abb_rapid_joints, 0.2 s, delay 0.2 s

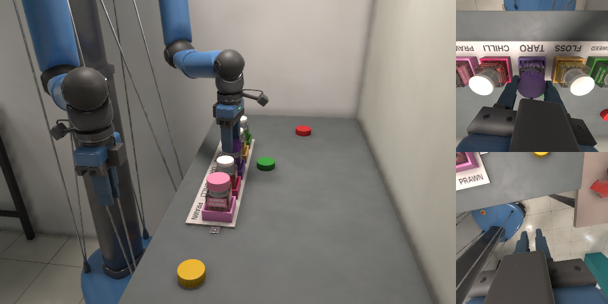R joints 28 -14 121 0 -107 -49, 309 -338 142, 0 0 -100, 36 -93 0, 17. L joints -29 -3 105 0 -101 -141, 371 54 106, 0 0 -100, -18 98 0, 54. Torso joints 804. Base. Camera 830 -733 541, -46 77 -45, 86 50 -2
T_ROB_R: MoveAbsJ [28.3,-14.4,121.4,0.3,-107.0,-49.1], vmax, fine, tool0;
T_ROB_R: g_MoveTo 17.2;
T_ROB_L: MoveAbsJ [-29.2,-3.5,104.8,-0.2,-101.4,-140.7], vmax, fine, tool0;
T_ROB_L: g_MoveTo 53.7;
Set_torso [804.3];
Set_base [0.0,0.0,0.0];

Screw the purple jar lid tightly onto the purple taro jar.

T_ROB_L: MoveAbsJ [-29.2,-3.5,104.7,-0.2,-101.3,-140.6], vmax, fine, tool0;
T_ROB_L: g_MoveTo 65.7;
Set_base [-0.2,0.1,0.0];
